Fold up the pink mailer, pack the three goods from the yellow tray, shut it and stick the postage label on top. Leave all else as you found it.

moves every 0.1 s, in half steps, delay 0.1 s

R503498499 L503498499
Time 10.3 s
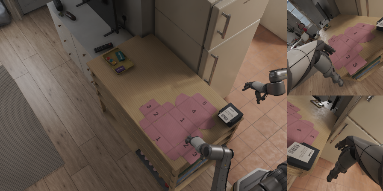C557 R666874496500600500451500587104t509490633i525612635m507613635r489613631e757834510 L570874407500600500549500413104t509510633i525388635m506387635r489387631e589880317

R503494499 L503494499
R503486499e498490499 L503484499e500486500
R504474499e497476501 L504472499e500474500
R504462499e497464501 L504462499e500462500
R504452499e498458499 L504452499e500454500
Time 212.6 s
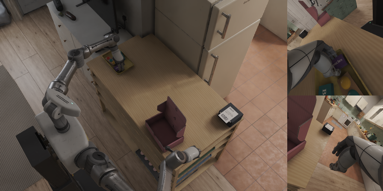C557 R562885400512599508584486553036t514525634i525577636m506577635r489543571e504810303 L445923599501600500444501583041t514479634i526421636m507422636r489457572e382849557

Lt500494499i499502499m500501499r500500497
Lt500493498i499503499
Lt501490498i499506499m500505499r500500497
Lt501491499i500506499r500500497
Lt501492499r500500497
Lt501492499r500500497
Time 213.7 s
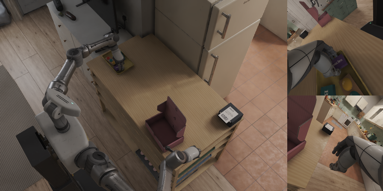C557 R563885400512599508584486553036t514525634i525577636m506577635r489543571e504810303 L445920598500600499443501582041t514479634i526422636m507422635r489456564e379846558

L531446422500470500500e425460508
L541454404499460497500e429458503
L548466390499454497500e442460502
L552476385499452497500e460462499
L550484384499452497500
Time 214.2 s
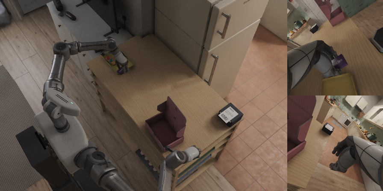C557 R562885400512599508584486553036t514525634i525577636m506577635r489543571e504809303 L455907576500600501420500561041t514479634i526422636m507422635r489455562e361833559

L551482386499452497500
L550488384499452497500
Re503500503 L549486386499454496500e518528502
L550486384499454496500e534560501
L553486381499450497500
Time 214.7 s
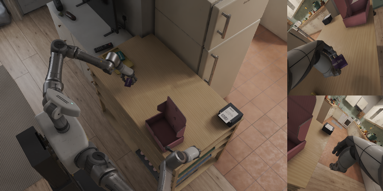C557 R563885400512599508584486553036t514525634i525577636m506577635r489543571e504809304 L468904546499600500402499520041t514479634i526422636m507422635r489455562e359830559

L556484380501448496500
L555484381501448496500
L553484381501450498500
L553486381500454500500e647552459
L551490380500460500500e649540447
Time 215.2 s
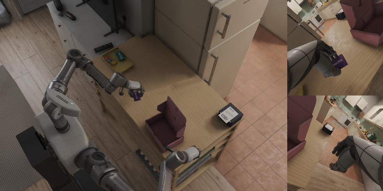C557 R563885400512599508584486553036t514525634i525577636m506577635r489543571e504809304 L483900513501600500404501473041t514479634i526422636m507422635r489455562e384850556

L548492379501468498500e645534433
L544496378500480500500e633528425
L545498380502490501500e620522420
L551500382e609514415
L558500386e598510411
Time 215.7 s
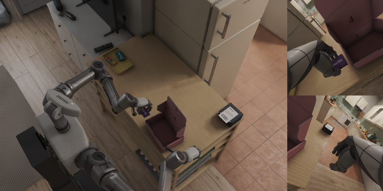C557 R563885400512599508584486553036t514525634i525577636m506577635r489543571e504809304 L497898480501600501414501449041t514479634i526422636m507422635r489455562e420859538

L565502391e591502406
L571504395e583496406
L579506411e573480411
L586512428e560476417
L584522451e543488428
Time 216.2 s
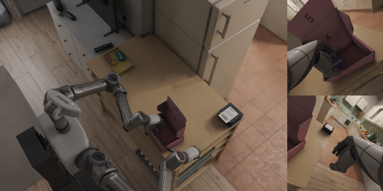C557 R563885400512599508584486553036t514525634i525577636m506577635r489543571e504809304 L516900451500600502414501449041t514479634i526422636m507422635r489455562e445858512

L577534473
L558546492
L533556503
L515558505
L504556506
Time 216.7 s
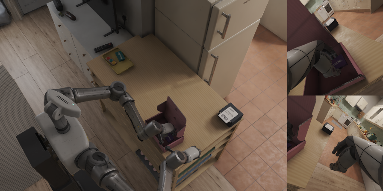C557 R563885400512599508584486553036t514525634i525577636m506577635r489543571e504809304 L534911443500600502414501449041t514479634i526422636m507422635r489455562e452859497

L499546504e493520496
L497534503
L497518503
L497510503
L497504503
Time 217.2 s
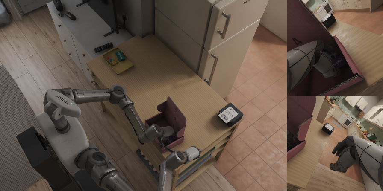C557 R563885400512599508584486553036t514525634i525577636m506577635r489543571e504809304 L535922444501600501414501449041t514479634i526422636m507422635r489455562e451864495

L497502501
hold
hold
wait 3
L497496503
hold
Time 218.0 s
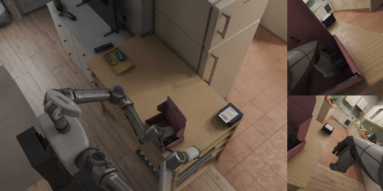C557 R563885400512599508584486553036t514525634i525577636m506577635r489543571e504809304 L535923444501600501414501449041t514479634i526422636m507422635r489455562e450865495

hold
L496496501t502492499i499504500
L496494501t501496500i500502500m500502500
L497486501t500501500i500500499m500499500
L498474499i500499500
L492452499i500499500m500499500
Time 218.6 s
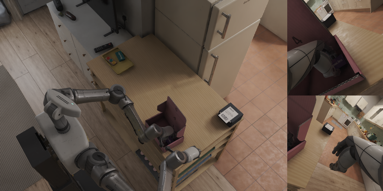C557 R563885400512599508584486553036t514525634i525577636m506577635r489543571e504809304 L535922445501600501414501449042t514480635i526422636m507422636r489455562e450864496

L484430499t500501500i500499500m500499500e507464515
L463420502t500502500i500498500m500498500
L442424510t499506500i500494500m500494500r500500501
L421440528t499507500i500491500m500491500r500501505
L407460549499500502500i500492500m500492500r500501506e460496575
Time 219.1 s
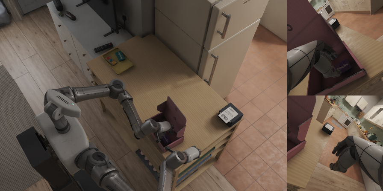C557 R563885400512599508584486553036t514525634i525577636m506577635r489543571e504809304 L528905445502600501414502449048t513483635i526418636m507418636r489455562e450858503

L405478575r500501506e444498589
L410490596r500501504e429502596
L417494607r500501503e416502598
L423496613e406496595
L432498620r500500501e398488590
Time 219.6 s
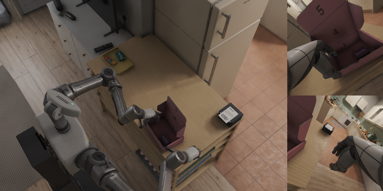C557 R563885400512599508584486553036t514525634i525577636m506577635r489543571e504809304 L505898466502600501414502449062t512488635i526411636m507411636r489457570e433858528

L442498626e391484583
L449500626e388480574
L450502629e385476564
L450502629e382474555
L450504629500502500500e381472544
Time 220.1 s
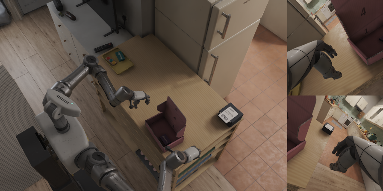C557 R563885400512599508584486553036t514525634i525577636m506577635r489543571e504809304 L489898500501600501414501449062t512489634i526411636m507411636r489457571e403853550

L449506626e383470534
L449506626e390468524
L449506626e397468516
L449508626500500500500e408466509
L448506628500502500500
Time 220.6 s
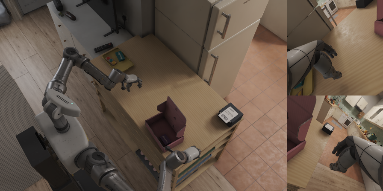C557 R563885400512599508584486553036t514525634i525577636m506577635r489543571e504809304 L476900535501600500413501450062t512488634i526411636m507411636r489457571e371844559

L449506626
L449506626
L449506626503500499500
L449506626e465470497
L449506626500502500500
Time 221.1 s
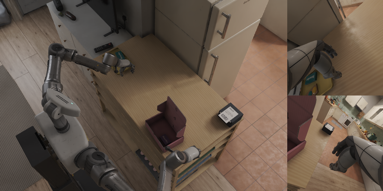C557 R562885400512599508584486553036t514525634i525577636m506577635r489543571e504809304 L463903570501600500413501451062t512488634i526411636m507411636r489457571e352836558

L449504624
L449504624
L449506626503500499500
L450506622
L458504606502502501500
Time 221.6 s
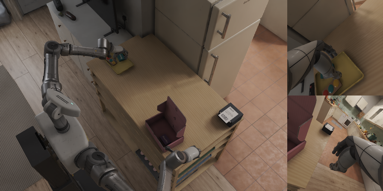C557 R562885400512599508584486553036t514525634i525577636m506577635r489543571e504809304 L449905605501600500412501453062t512488634i526411636m507411636r489457571e348830558

L467502584
L476502557
L484500535
L490498516
L496498505
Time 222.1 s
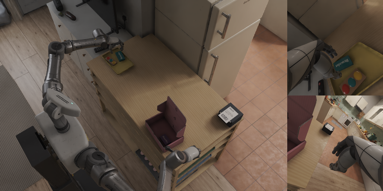C557 R562885400512599508584486553036t514525634i525577636m506577635r489543571e504809304 L441906627501600500412501453062t512488634i526411636m507411636r489457571e354833559

hold
hold
hold
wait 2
L499498496
hold
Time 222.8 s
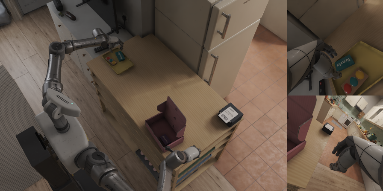C557 R562885400512599508584486553036t514525634i525577636m506577635r489543571e504809304 L441906628501600501412501453062t512488634i526411636m507411636r489457571e354833559

hold
hold
L506518502499504504500
L513538506497508509500e556526504
L513544505495508509500e558526503
